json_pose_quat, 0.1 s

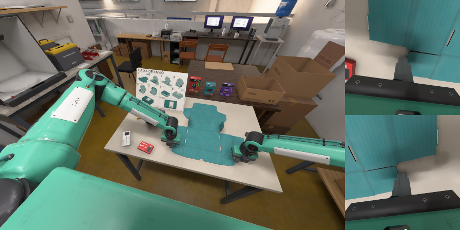R 481 -280 12, -1 -1 -100, 0 -100 1, 0. L 478 112 17, -1 0 -100, 1 -100 0, 0. Base. Camera 134 17 680, 67 16 -73, 24 -97 0
{"right": {"position": [0.481, -0.280, 0.012], "rotation": [0.003, 1.000, 0.001, -0.004], "gripper": 0.000}, "left": {"position": [0.478, 0.112, 0.017], "rotation": [0.001, -1.000, -0.004, 0.005], "gripper": 0.000}, "base": [0.000, 0.000, 0.000]}

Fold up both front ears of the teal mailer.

{"right": {"position": [0.481, -0.277, 0.012], "rotation": [-0.002, 1.000, 0.003, -0.004]}, "left": {"position": [0.478, 0.108, 0.028], "rotation": [-0.058, -0.998, -0.004, 0.002]}}
